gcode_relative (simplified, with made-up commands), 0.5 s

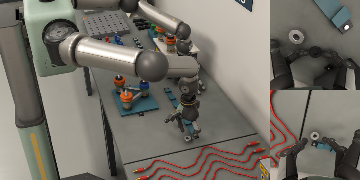R 503 -322 46, 1 0 -100, -39 92 0, 41, tips 0 -31 145, 23 103 129, 0 29 146, -23 102 129. L 633 62 0, 0 0 -100, -62 79 0, 31, tips 0 26 129, 23 -101 131, 0 -23 130, -23 -100 131. Base. Camera 45 -1434 1067, 18 81 -56, 96 -26 -6

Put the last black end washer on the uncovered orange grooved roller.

T1 G91 G1 X0.0 Y0.0 Z0.0 A0.0 B0.0 C0.0 S42.3
T2 G91 G1 X0.4 Y-0.7 Z13.8 A-0.1 B-0.1 C-1.5 S14.4
T2 M100 (thumb) 0.0 -1.2 -1.2
T2 M100 (index) 0.0 4.2 3.4
T2 M100 (middle) 0.0 1.5 -0.2
T2 M100 (ring) 0.0 4.2 3.5
